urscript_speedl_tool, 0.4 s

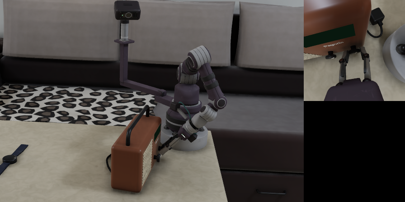R 70 620 1251, -64 74 21, 24 -6 97, 31. Camera 667, 1 35 94, 100 -4 0

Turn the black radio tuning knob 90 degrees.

speedl(in_tool([0.000, 0.004, 0.000, 0.45, 0.01, 0.39]), a=5)
rq_move(194)
